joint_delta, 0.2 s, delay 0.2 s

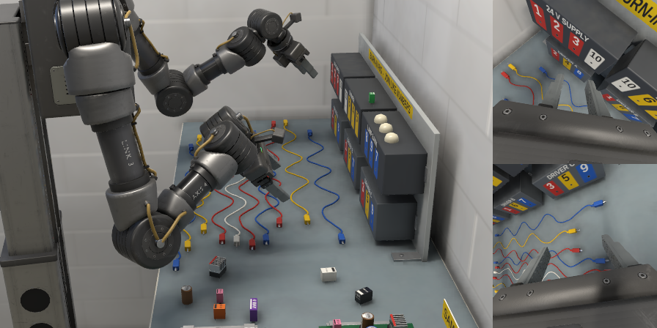R joints 5 12 -24 128 -60 -79 100, 431 -85 157, 62 28 -74, -2 -93 -37, 88. L joints 23 15 -4 107 23 -89 0, 631 395 253, 64 23 -73, 33 -94 0, 37. Torso joints 932. Base. Camera 107 -1428 813, 17 90 -41, 98 -19 -2

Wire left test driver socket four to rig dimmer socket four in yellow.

R635434290370578396675449 L475572459435566558605500 B500500500
